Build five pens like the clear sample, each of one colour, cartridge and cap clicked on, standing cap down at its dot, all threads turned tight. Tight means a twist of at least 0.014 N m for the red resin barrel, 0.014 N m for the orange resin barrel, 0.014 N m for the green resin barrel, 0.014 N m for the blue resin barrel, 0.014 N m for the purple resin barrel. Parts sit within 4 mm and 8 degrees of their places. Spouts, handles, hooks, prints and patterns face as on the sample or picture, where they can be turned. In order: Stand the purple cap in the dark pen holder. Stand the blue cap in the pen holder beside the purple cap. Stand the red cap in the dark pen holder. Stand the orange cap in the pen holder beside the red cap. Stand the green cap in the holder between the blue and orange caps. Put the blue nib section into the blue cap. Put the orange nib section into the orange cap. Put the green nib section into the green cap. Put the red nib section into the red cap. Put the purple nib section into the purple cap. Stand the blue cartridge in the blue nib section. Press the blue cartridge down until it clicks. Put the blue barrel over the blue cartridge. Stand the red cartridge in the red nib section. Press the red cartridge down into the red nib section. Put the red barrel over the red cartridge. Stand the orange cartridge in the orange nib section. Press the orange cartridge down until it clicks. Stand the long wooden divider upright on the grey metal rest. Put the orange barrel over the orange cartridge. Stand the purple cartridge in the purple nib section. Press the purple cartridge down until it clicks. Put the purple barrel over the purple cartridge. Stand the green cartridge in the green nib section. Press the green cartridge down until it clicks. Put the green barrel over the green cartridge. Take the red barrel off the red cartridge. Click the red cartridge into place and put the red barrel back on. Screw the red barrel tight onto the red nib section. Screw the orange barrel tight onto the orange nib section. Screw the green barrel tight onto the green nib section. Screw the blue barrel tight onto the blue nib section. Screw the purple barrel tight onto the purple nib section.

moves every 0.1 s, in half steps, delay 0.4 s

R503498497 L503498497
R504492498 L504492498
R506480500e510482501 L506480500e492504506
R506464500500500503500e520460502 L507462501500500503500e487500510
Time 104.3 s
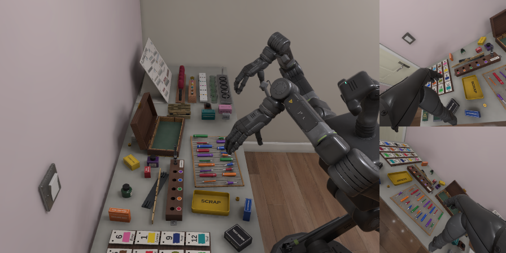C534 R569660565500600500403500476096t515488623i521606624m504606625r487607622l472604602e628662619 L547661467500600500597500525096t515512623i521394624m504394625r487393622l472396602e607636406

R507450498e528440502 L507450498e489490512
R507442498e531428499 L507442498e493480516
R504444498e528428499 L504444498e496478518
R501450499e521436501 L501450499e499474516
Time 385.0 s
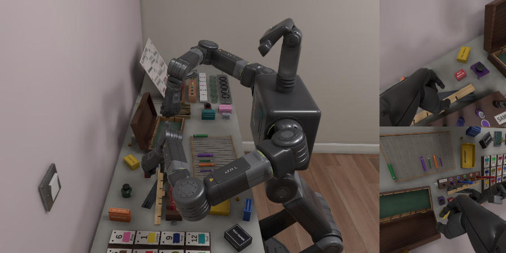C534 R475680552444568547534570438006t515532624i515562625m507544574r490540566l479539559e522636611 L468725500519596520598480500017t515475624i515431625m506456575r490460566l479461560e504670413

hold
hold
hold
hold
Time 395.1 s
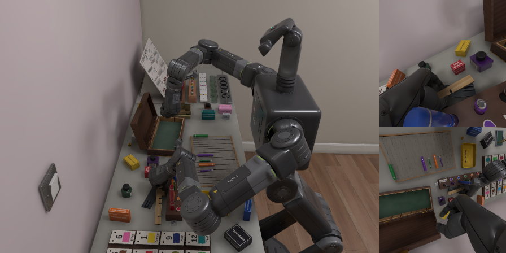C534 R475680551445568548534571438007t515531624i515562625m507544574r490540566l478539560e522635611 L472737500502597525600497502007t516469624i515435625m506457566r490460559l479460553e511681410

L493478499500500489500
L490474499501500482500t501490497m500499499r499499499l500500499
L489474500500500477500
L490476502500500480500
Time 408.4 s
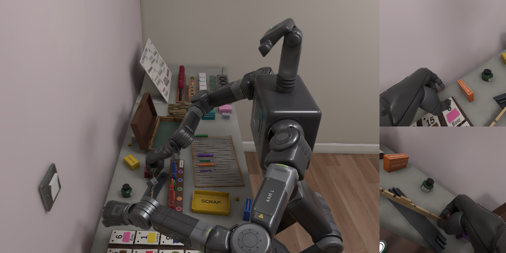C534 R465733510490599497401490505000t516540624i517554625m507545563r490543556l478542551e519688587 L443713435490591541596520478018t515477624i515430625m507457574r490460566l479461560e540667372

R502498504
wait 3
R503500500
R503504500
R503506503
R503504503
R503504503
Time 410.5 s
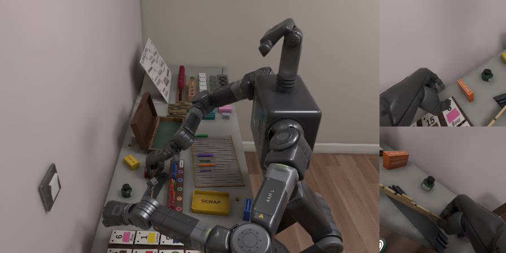C534 R465736511490599497401490505000t516540624i516554625m507545563r490543556l478542551e519689587 L443713435490591541596520478018t515477624i515430625m507457574r490460566l479461560e540667372

Rt500494500i499506500m500499504r500498504l500498503
Rl500499503
Rm500499508r500498507l501498506
Rm500500505r500500504l500499504
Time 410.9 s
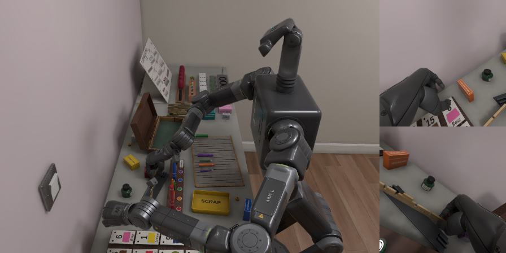C534 R465736511490599498401490504000t515537624i516556625m507545563r490543556l478542551e520689587 L443713435490591541596520478018t515477624i515430625m507457574r490460566l479461560e540667372

Rm500500504r500500504l500500503
Rm500500502r500500502l500500502
Rm499500502r500500502
Rm499500502r500500502
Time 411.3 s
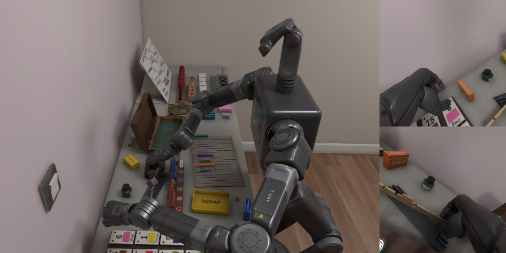C534 R465736511490599498401490505006t515532624i516562625m507543569r490541561l478540555e520689587 L443713435490591541596520478018t515477624i515430625m507457574r490460566l479461560e540667372

Rm500500502l501500501
Rm500500502r500499501
Rr500499501
Rl500499501
hold
R501496501
R503488503
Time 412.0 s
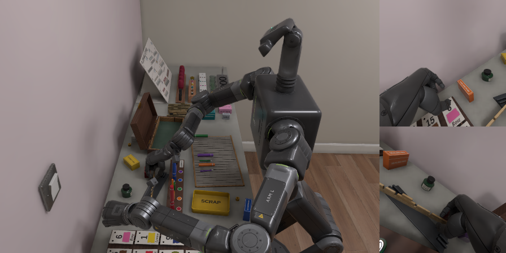C534 R465736511490599498401490505006t515532624i515562625m506543574r490540566l479539559e520689587 L443713435490591541596520478018t515477624i515430625m507457574r490460566l479461560e540667372

R503478503
R501464501e490482504
R501452501e486478503
R501442501e485474505
R502440504
R502444504
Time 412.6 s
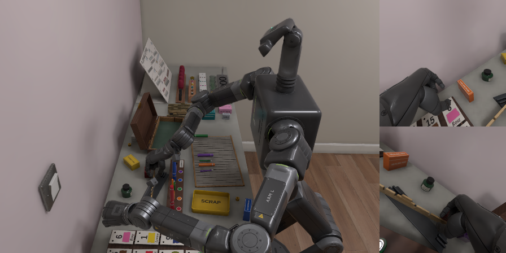C534 R465734511490599497401490504006t515532624i515562625m506543574r490540566l479539559e519688587 L443713435490591541596520478018t515477624i515430625m507457574r490460566l479461560e540667372

R502454504
R503474503
hold
hold
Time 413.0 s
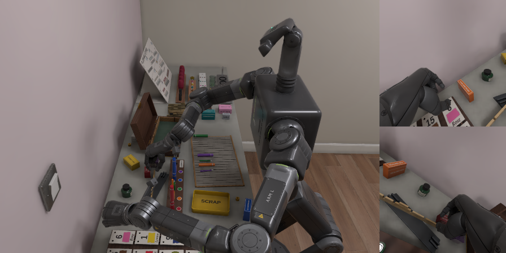C534 R465723511490599497401490505006t515532624i515562625m506543574r490540566l479539559e516683588 L443713435490591541596520478018t515477624i515430625m507457574r490460566l479461560e540667372

hold
R503480503 L504480501t500496500i500505500
R507460504500496497500 L510458504500500497500
R519436510504484490500 L527432512501504493500
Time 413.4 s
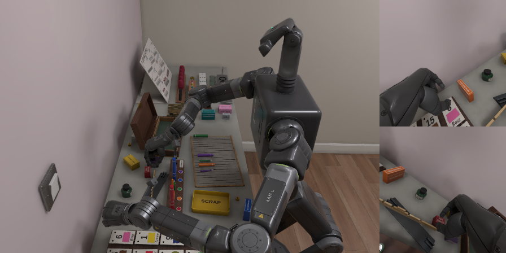C534 R465718511490599497401490504006t515532624i515562625m506543574r490540566l479539559e515682588 L443713435490591541596520478018t515477624i515430625m507457574r490460566l479461560e540667372

R536428515510470481500e486446526 L547420526504506487500t500499500
R549432522512456476500 L567422542505510480500t501495499i501506498m500499499r500499499l500500499
R560448524511444471500 L582434553507512476500t500501500i500501500m500499500r500499500l500501500
R566466527509438473500 L590452562508514472500t500497500i500504499m500500499r500500499l500500499
R567476528507436476500 L596464564508514472500t500495499i500506499m500500497r500500497l500500498e501480496
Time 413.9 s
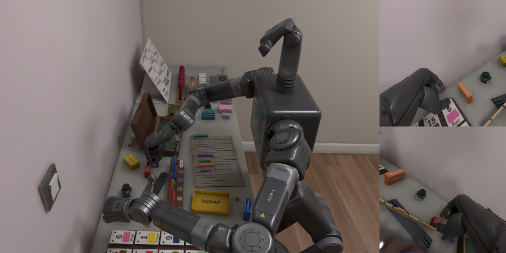C534 R467710512495600499400494498006t515532624i515562625m506543574r490540566l479539559e514676590 L447705436494591542596517477012t515473624i515434625m507457574r490460566l479461560e541663370

R570490528502434483500 L598476569508516469500t500500501i500498501m500500501r500500501l501500500
R573498528498432487500 L598484569508516469500r500500501
R576508528494432492500 L598492569508516469500l500500502
R576514528493432496500 L599496570509514470500l500500501
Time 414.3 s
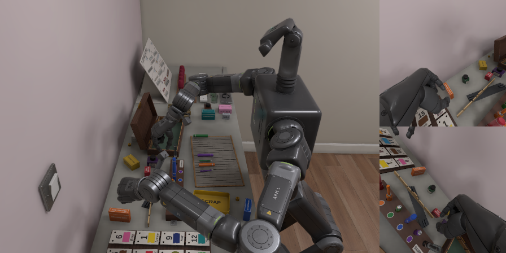C534 R480701517511599508409513462006t515532624i515562625m506543574r490540566l479539559e516668599 L463693447512588546595503470009t515471624i515437625m507456573r490460565l478461559e542659369

R576524531490432502500 L599504570509514470500
R577532532489432506500 L598510572508516469500
R577544532486434512500 L596518570508516469500
R576556531485438513500 L595524569508514472500
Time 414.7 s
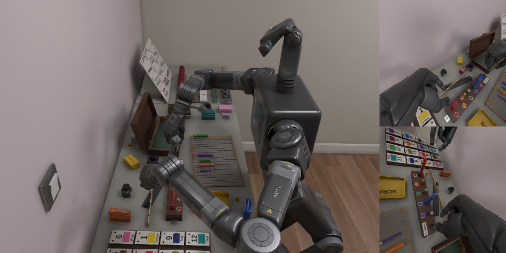C534 R494701522514598512436519425006t515532624i515562625m506543574r490540566l479539559e525668610 L483690460534581548591485460011t515472625i516435626m507456574r490460566l479461559e541659369

R570572528485444516500 L596534567508514472500e481528520
R558584523486454514500 L590542565508514472500e478532523
R538582515489468512500 L579552556507512476500e481540526
R520570508494484506500 L562560545505510480500
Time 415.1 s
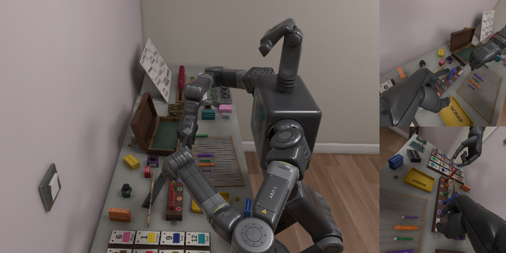C534 R508708528503600509475509404006t515532624i515562625m506543574r490540566l479539559e540670621 L503692474554569547582470450011t515472625i516435626m507456574r490460566l479461560e537663372

R506540503497494503500 L539554529504506487500
L520544514
L507524504501500499500
hold
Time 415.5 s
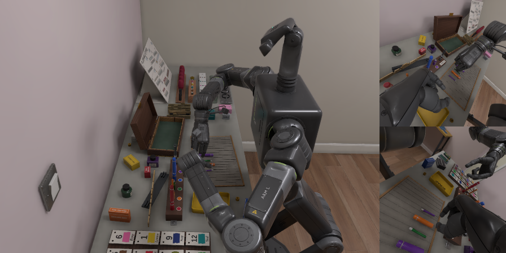C534 R518724532494600499503500400006t515532624i515562625m506543574r490540566l479539559e552672625 L520701486569556545571459442011t515472625i516435626m507456574r490460566l479461560e534671377

L499500499
R500500500
hold
hold
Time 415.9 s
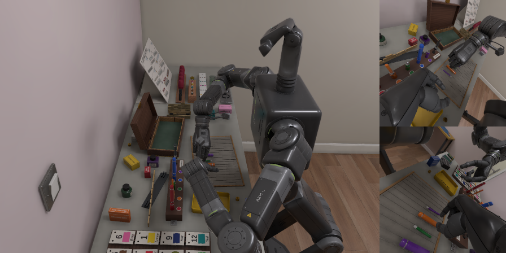C534 R518728532493600499504499400006t515532624i515562625m506543574r490540566l479539559e552672625 L525708489573552545567457440011t515472625i516435626m507456574r490460566l479461560e534674378

hold
R500500497 L498500496
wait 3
R520508502
R537522505501498501500
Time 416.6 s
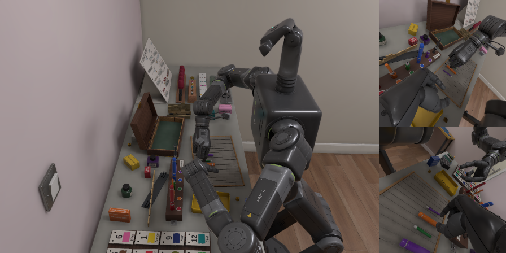C534 R518728532493600499504499400006t515532624i515562625m506543574r490540566l479539559e552673625 L524709488573552545568457440011t515472625i516435626m507456574r490460566l479461560e534674378

R538534506503498500500
R523538505
R509534503
R503524500
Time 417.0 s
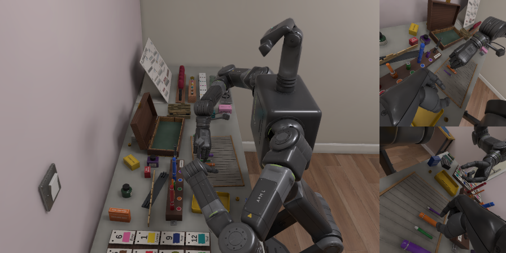C534 R522730532493600499504499400006t515532624i515562625m506543574r490540566l479539559e554673626 L524709488573552545568457440011t515472625i516435626m507456574r490460566l479461560e534674378

hold
R500502500
hold
hold
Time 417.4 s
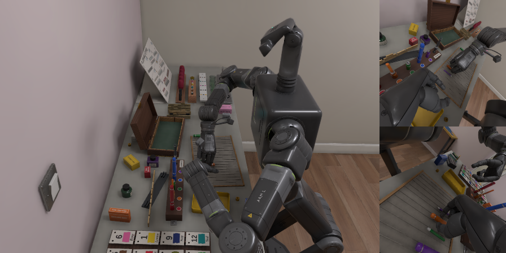C534 R525737533493600500505500400006t515532624i515562625m506543574r490540566l479539559e556674626 L524709488573552545568457440011t515472625i516435626m507456574r490460566l479461560e534674378

hold
Rt500504500i501495500
hold
hold
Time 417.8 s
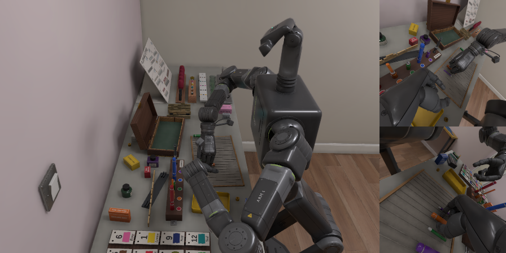C534 R525737533493600500505500400006t515532624i515562625m506543574r490540566l479539559e556675626 L524709488573552545568457440011t515472625i516435626m507456574r490460566l479461560e534674378

Ri500497499
R500500500t501509497i501490496m500500498r500500498l500500498
Rt501515495i502485494m500500497r500500497l501500497
Rt502517494i503484494
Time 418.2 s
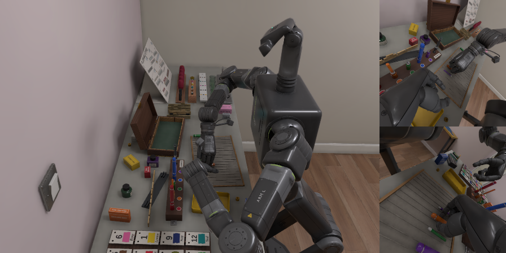C534 R525737533493600500505500400003t515533624i516560626m506544574r490540566l479539559e556674626 L524709488573552545568457440011t515472625i516435626m507456574r490460566l479461560e534674378

Rm500500497r500500497l501501497
Rm500500497r500500497
Rm500500497l500500498
Rm500500497r500500497l500500498
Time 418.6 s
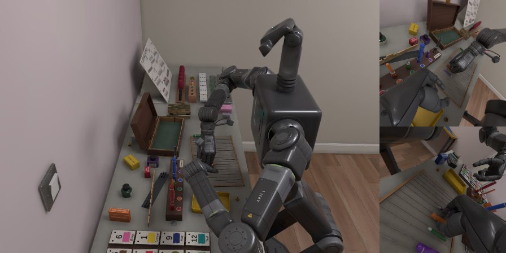C534 R525737533493600500505500400002t515534624i516558625m506544572r490540563l479539557e556674626 L524709488573552545568457440011t515472625i516435626m507456574r490460566l479461560e534674378

R500496500
R499480499m500500497r500501497l500501498
R496456496500500497500
R488426489497502492500m500500497l500501498
R481404482495504485500r499501498e463474495
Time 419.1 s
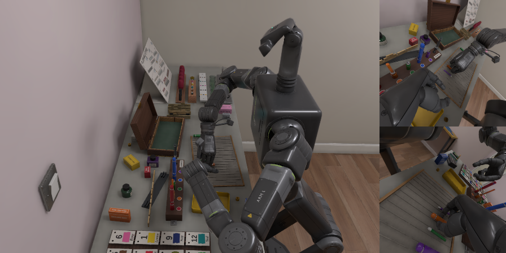C534 R525737533493600500505500400001t516535624i517558625m506544568r490540560l479540554e556674626 L524709488573552545568457440011t515472625i516435626m507456574r490460566l479461560e534674378

R470392471494506475500
R461394463492508468500m500501498l500501499
R452400454491512461500
R445406447489514454500r500502499
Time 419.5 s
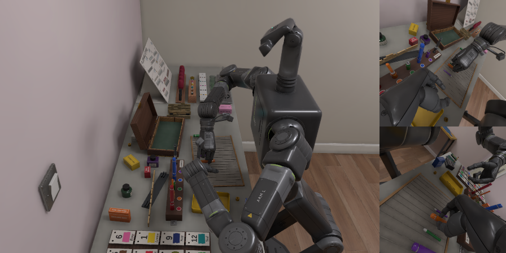C534 R524727532496600499504499400001t516535624i517558625m506544565r491541558l479541552e552671626 L524709488573552545568457440011t515472625i516435626m507456574r490460566l479461560e534674378

R439414442488516449500
R436424436486516445500
R435434432485518441500
R432442429485518438500
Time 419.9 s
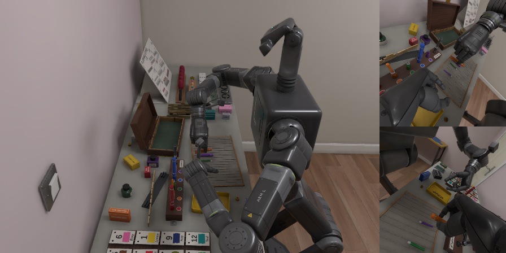C534 R517707524519598493497494400002t516535624i517558625m506545563r490542556l478542551e538670619 L524709488573552545568457440011t515472625i516435626m507456574r490460566l479461560e535674378

R433452428485520438500e440514426
R436464428486520439500
R439478428486520439500
R440486426483520440500
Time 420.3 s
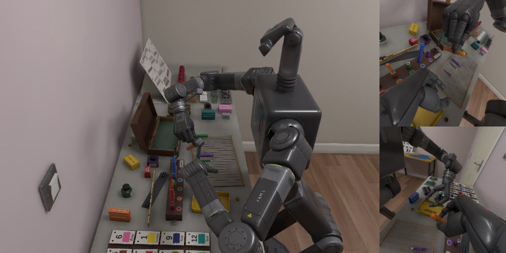C534 R505692511553583480482488402002t516535624i517558625m506545562r490543556l478542551e522673605 L524709488573552545568457440011t515472625i516435626m507456574r490460566l479461560e535674378

R445502425483520440500
R453518425485518441500t503516494
R469540431488516449500
R483556442489514459500e509546445
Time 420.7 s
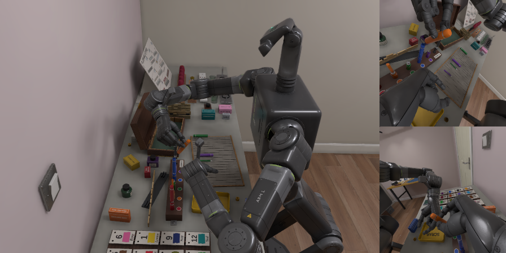C534 R493684496578551465465491407002t516535624i517558625m506545562r490543556l478542551e514678589 L524709488573552545567457440011t515472625i516435626m507456574r490460566l479461560e534674378

R498556462494510475500
R505546480
R507526493500502497500
R504510498500500500500
